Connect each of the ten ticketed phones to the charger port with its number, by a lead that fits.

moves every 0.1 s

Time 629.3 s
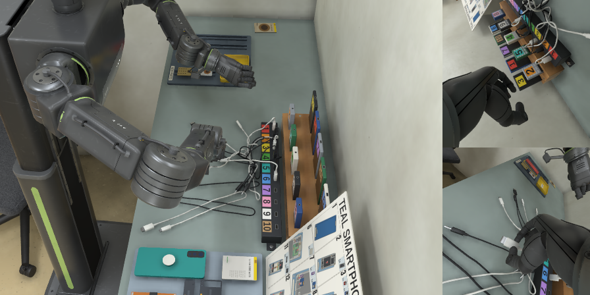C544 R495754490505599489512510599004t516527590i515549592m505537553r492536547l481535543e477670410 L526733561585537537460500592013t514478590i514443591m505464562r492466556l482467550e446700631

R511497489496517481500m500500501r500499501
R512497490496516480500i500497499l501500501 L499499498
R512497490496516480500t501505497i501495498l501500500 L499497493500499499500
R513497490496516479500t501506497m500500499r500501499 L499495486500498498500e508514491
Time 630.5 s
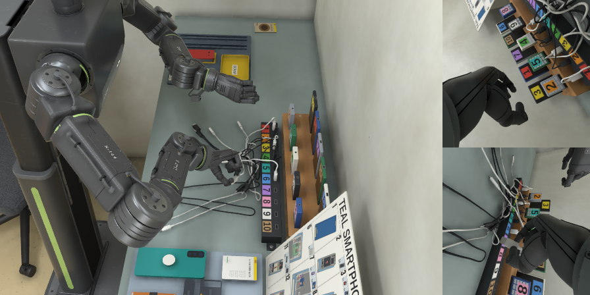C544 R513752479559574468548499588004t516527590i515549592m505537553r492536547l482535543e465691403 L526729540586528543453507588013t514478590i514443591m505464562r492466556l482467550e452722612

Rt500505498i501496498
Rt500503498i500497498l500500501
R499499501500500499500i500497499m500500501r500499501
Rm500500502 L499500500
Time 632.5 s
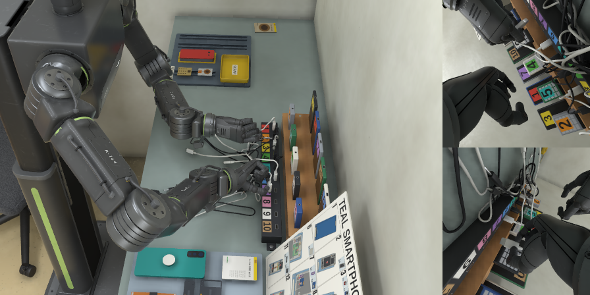C544 R536755478592537485516500599004t515527590i515549592m505537553r492536548l482535543e464695405 L527739513584514552446516583013t514478590i514443591m505464562r492466556l482467550e451739580

R520506523t501505498 L499504494
R511503516t500506498i501493497
Rt500505498
Rt500504499i501495498m500500501
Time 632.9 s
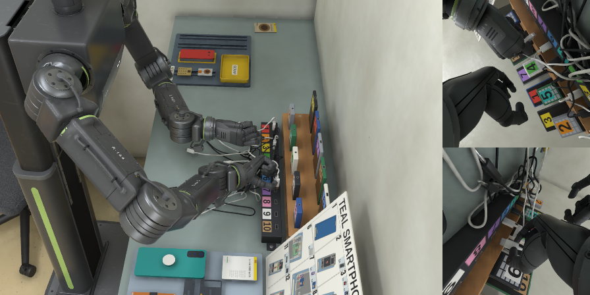C544 R540756483592536486515500599004t515526591i515549592m505537553r492536548l482535543e469698410 L527739512584514552446517582013t514478590i514443591m505464562r492466556l482467550e451739578

Rr500500501l501500501
Rm500500502
Rt500505498r500499501
hold
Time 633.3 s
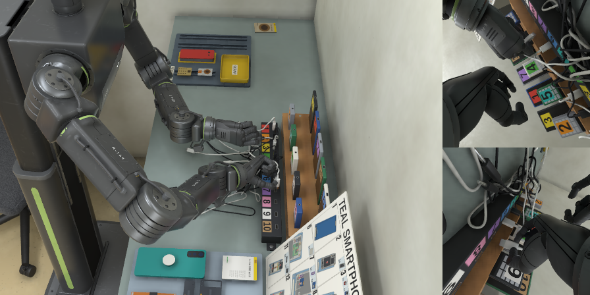C544 R540756483592536486515500599004t514526591i516548592m505537555r492536549l482535544e469698410 L527739512584514552446517583013t514478590i514443591m505464562r492466556l482467550e451739578

hold
L499499501
R499499501
hold
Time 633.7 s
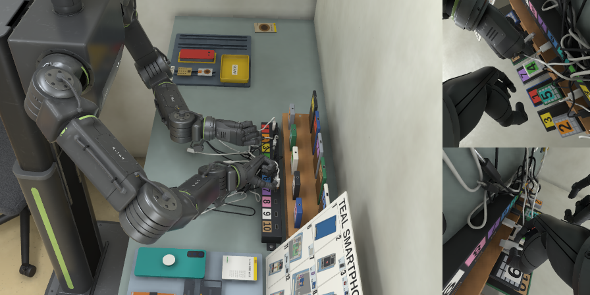C544 R540756483592536486515500599004t514526591i516548592m505537555r492535549l482535544e469698410 L527739512584514552446517583013t514478590i514443591m505464562r492466556l482467550e451739578

hold
hold
hold
hold
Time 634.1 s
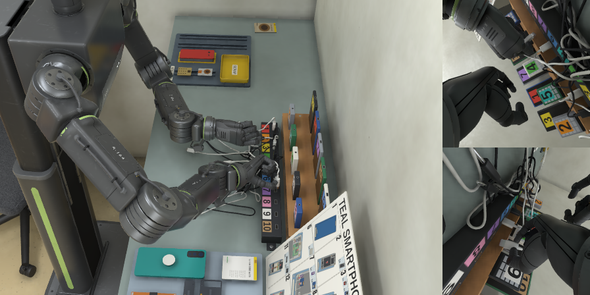C544 R540756483592536486515500599004t514526591i516548592m505537555r492535549l482535544e469698410 L527739512584514552446517583013t514478590i514443591m505464562r492466556l482467550e451739578

hold
R499501501502506499500 L500500507
R499502501504511499500i500496498m500500501r500500501l500499501 L500499512
R499503502505516498500t501504498 L500499516
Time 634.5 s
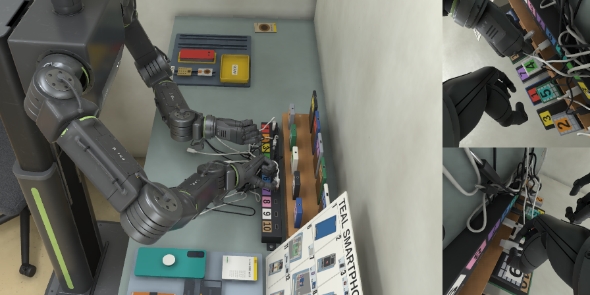C544 R540757483592536482520498598004t514526591i516548592m505537555r492535549l482535544e469699411 L527739513584514552446516583013t514478590i514443591m505464562r492466556l482467550e451739580

R499502502506518498500 L500499516
R499502502506518498500m500500501r500500501l500500501 L500500512
R499502502506518498500
R499502502506518498500
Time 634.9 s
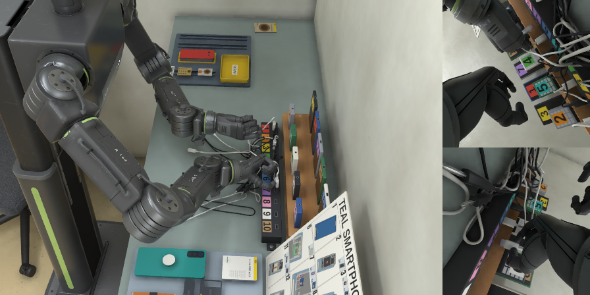C544 R540758483587536465541490591004t514526591i515548592m505537556r492535550l482534546e469705416 L527739518584514552446517583013t514478590i514443591m505464562r492466556l482467550e450738583

R499503502506517498500e502516519
R499504501504513498500
R499503501
R499503500
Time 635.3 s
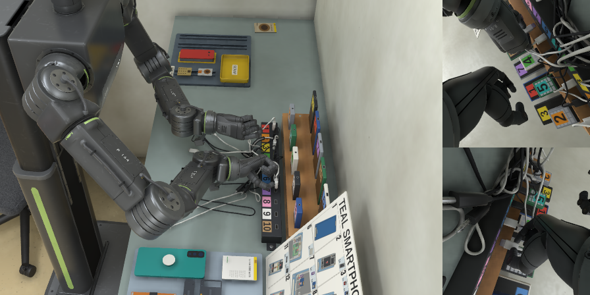C544 R540759483582536455552485584004t514526591i515548592m505537556r492535550l482534546e469709421 L527739518584514552446517583013t514478590i514443591m505464562r492466556l482467550e450738583

L499499500
Rt501505498
Ri501495498 L499499500
Rt501506498m500500499r500500499l500500499
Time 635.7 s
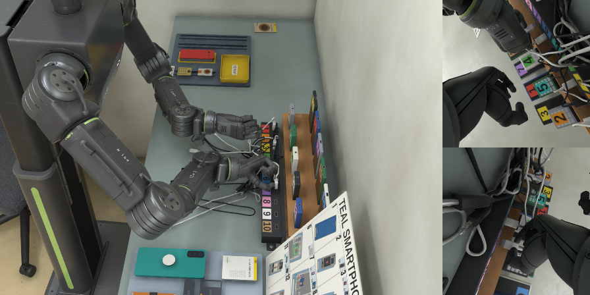C544 R540759483582536455553485584004t514526591i515548592m505537556r492535550l482534546e469710421 L527739518584514552446517583013t514478590i514443591m505464562r492466556l482467550e450738583

Rt501506497i501494497
R499500500500500501500t501507497m500500498r499500498l500501498
R499501500500499503500m500500498
R499502500499499504500r500501498
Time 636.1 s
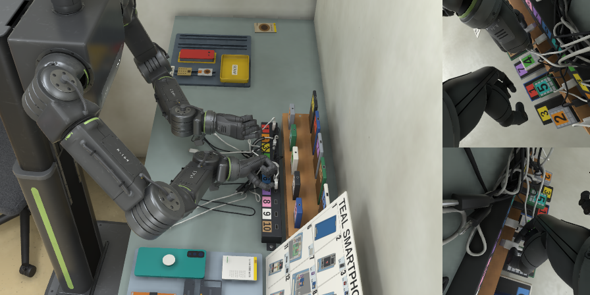C544 R540759483581538455553486584004t514526591i515548592m506537554r491535548l482535544e469710421 L527739518584514552446517583013t514478590i514443591m505464562r492466556l482467550e450738583

Rm500501498l500500499
R500503500499501502500
R500503500500502501500
R500504500
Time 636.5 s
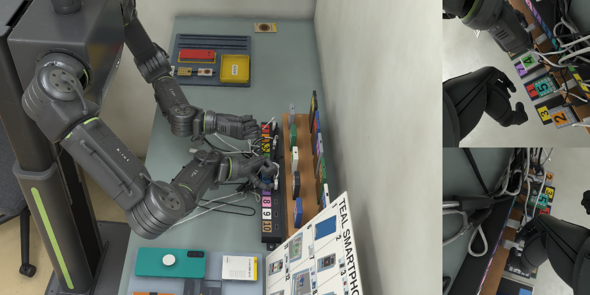C544 R540760483580539455553487584005t514526591i515548592m506538552r492536547l481535543e469709421 L527739518584514552446517583013t514478590i514443591m505464562r492466556l482467550e450738583

R499503500499498500500
R499504499499496500500
R499504499499498500500
hold
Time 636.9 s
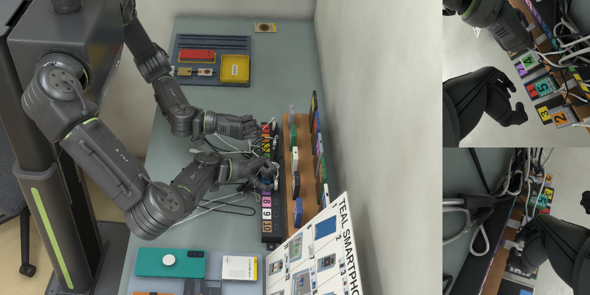C544 R540760483581539457551487585005t514526591i515548592m506538552r492536547l481535543e469709420 L527739518584514552446517583013t514478590i514443591m505464562r492466556l482467550e450738583

hold
hold
R500503501498501500500
hold
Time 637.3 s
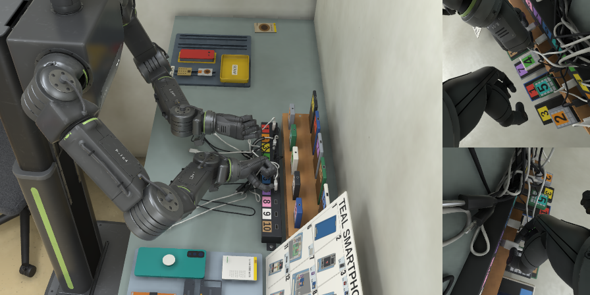C544 R540760483581539457552486584005t514526591i515548592m506538552r492536547l481535543e469709420 L527739518584514552446517583013t514478590i514443591m505464562r492466556l482467550e450738583

hold
hold
R500502501
R500501501499500501500
R500501501499499501500
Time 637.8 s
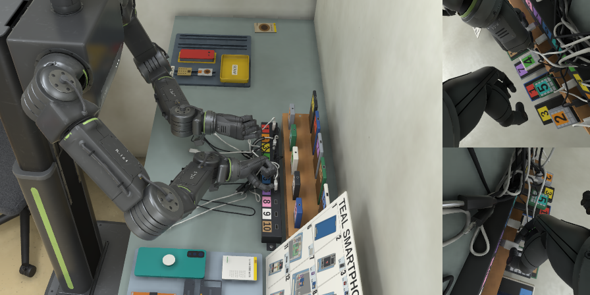C544 R540760483581540456552487584005t514526591i515548592m506538552r492536547l481535543e469710420 L527739518584514552446517583013t514478590i514443591m505464562r492466556l482467550e450738583

R500501501499498501500
R500501501499496500500
R500502501499495500500
R500502501499499500500
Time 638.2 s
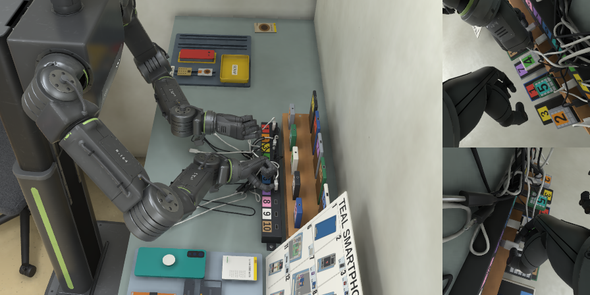C544 R540760483582540460549487586005t514526591i515548592m506538552r492536547l481535543e469709419 L527739518584514552446517583013t514478590i514443591m505464562r492466556l482467550e450738583

R500503501498506500500
R500503502498510500500
R500503502499510500500e505506513
R500503501499503500500
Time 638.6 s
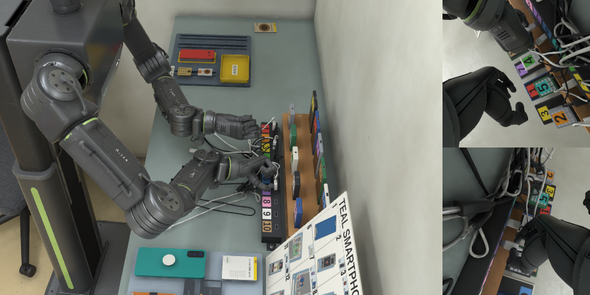C544 R540760483579540453556486582005t514526592i515548592m506538552r492536547l481535543e469710422 L527739518584514552446517583013t514478590i514443591m505464562r492466556l482467550e450738583

R501503500499497500500
hold
R500503500498497501500
hold
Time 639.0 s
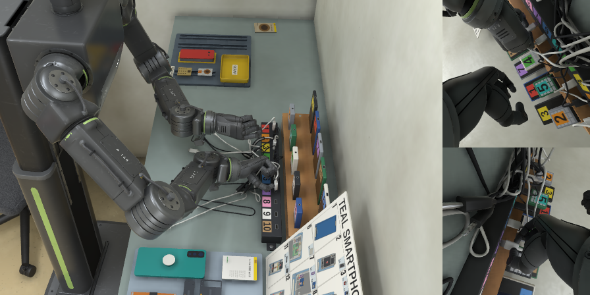C544 R540760483581539456553486584005t514526591i515548592m506538552r492536547l481535543e469709421 L527739518584514552446517583013t514478590i514443591m505464562r492466556l482467550e450738583

hold
R500503501
R500503501499500500500
hold
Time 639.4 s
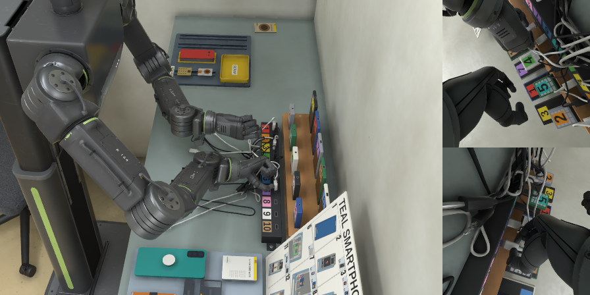C544 R540760483581540456552487584005t514526591i515548592m506538552r492536547l481535543e469709421 L527739518584514552446517583013t514478590i514443591m505464562r492466556l482467550e450738583

hold
Ri501496498
hold
R501499501499500501500 L499499504500501501500
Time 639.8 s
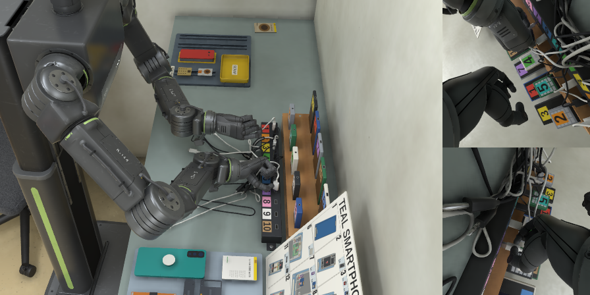C544 R540761483581539456552487584001t514529590i516546591m506538552r492536547l481535543e469709421 L527739518584514552446517583013t514478590i514443591m505464562r492466556l482467550e450738583

R500497501498499501500t501505498i501496498 L499498509500501502500
R500495500497498503500t501506498 L499496516500502504500
R499491500496497504500 L499494521500503505500
R498488500495497506500 L498493526501504506500
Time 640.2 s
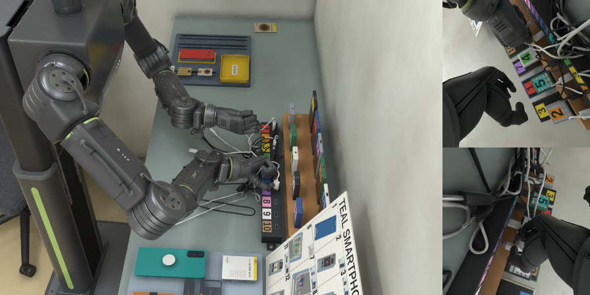C544 R540760483581541457550492586000t514529591i516546591m506538552r492536547l481535543e470708420 L527738522585518550448514584013t514478590i514443591m505464562r492466556l482467550e450737588

R495485500495496507500 L498492530501504507500
R489486499497496509500t500504498i500496498m500500501 L497492533502505508500e502480540
R482487498500496511500t500503499i500497499m500499502r500500501l501500501 L498491535501505509500
R472490497504497514500m500499503r500499502l501500502 L498491535501505509500
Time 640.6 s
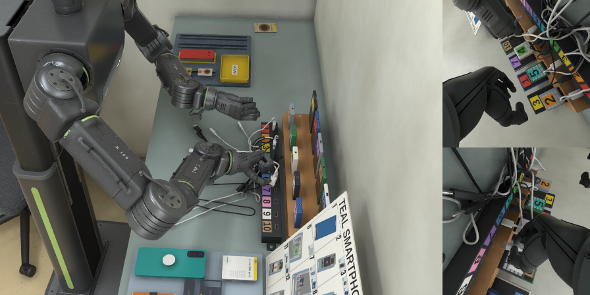C544 R536755483578548459547499588000t514529591i516546592m506538554r492536548l482535543e470703416 L527736533586525545452508587013t514478590i514443591m505464562r492466556l482467550e450731600

R464492497507498517500m500499503l501499502 L498490535501505509500
R458494497509499520500t501504498i501496498e491482478 L497491533502505509500
R456495498510498522500 L497491531502504508500
R457497501510497522500t501505498i501495498 L498493524501503506500
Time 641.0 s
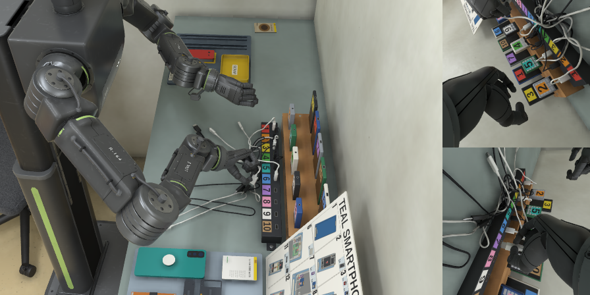C544 R523754482566567466545501589000t514529591i516546592m506537556r492535550l482534545e467697409 L526733544585533541456502590013t514478590i514443591m505464562r492466556l482467550e450721614

R459499504509495522500i501495497m500500499r499500499l500501499
R462501507508494522500t501506497i501494497m500501498r499501498 L499498506500501502500
R465502509508492522500m500500498
R467503511507491522500m500501498l500501499
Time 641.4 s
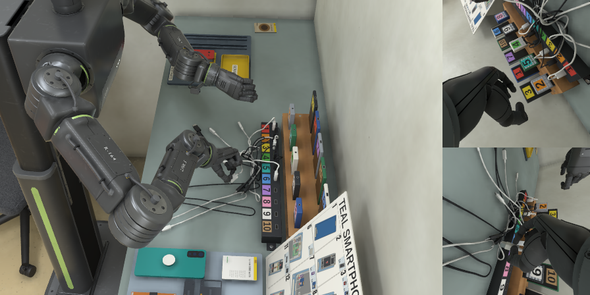C544 R510755485549584477538503593000t515529591i517545592m506537554r491536548l482535544e465693404 L526733546585535540457501590013t514478590i514443591m505464562r492466556l482467550e449717618

R469504513507489522500e508480499
R471505515506488522500e511480501 L499499500
R473506516506488521500e515480506
R474507517506488521500
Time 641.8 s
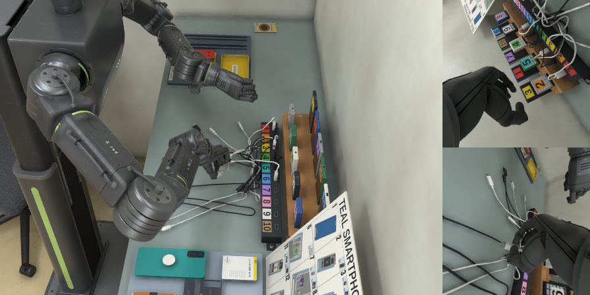C544 R500757490530595488524504597000t515529591i517545592m506538553r491536548l482535543e468687404 L526733546585535540457501590013t514478590i514443591m505464562r492466556l482467550e449717618

R475507517506487521500
R476507517505486521500
R477507517504486520500
R479508515502486520500e531472530
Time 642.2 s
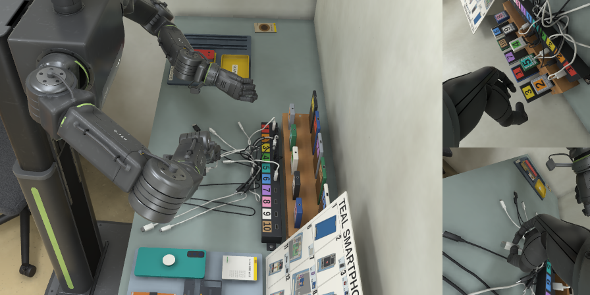C544 R491760495508600496508503600000t515529591i517545592m506538553r491536548l482535543e475680409 L526733546585535540457501590013t514478590i514443591m505464562r492466556l482467550e449717618

R482509513501485519500e528480532
R484509511500485518500e521493528
R486509511500484517500t500505498i499495497r500500499e513508521
R485509511499483518500i499496497e508521518
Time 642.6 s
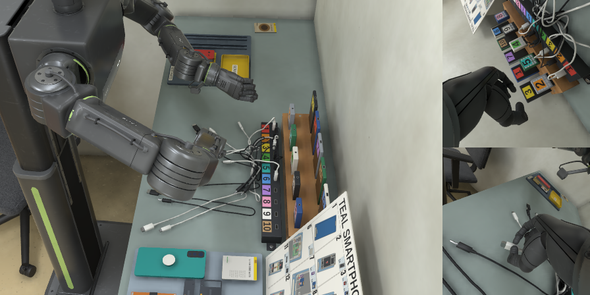C544 R486763499491600496492504600000t515529591i517545592m506538553r491536548l482535543e482676418 L526733546585535540457501590013t514478590i514443591m505464562r492466556l482467550e449717618

R485509510499482518500t500503498i499497498m500499501r500500501l500499501e505529518
R486510509499483517500i501497498m500499502r500499502e504530519
R488511508499485515500m500499503r500499503l501499502e504526520
R490512506499488512500t501504498
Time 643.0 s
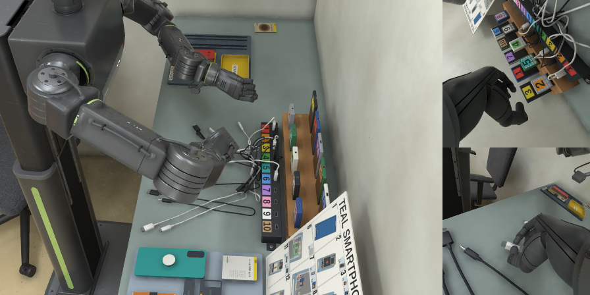C544 R482766502473596491473502596000t514529591i516545592m506537555r491535549l482534544e484685424 L526733546585535540457501590013t514478590i514443591m505464562r492466556l482467550e449717618

R492512504499490509500t501505498i501496498r500500501
R493512502499492506500r500500499
R495512501499494504500t500503499i500497499r500500499
R497510500
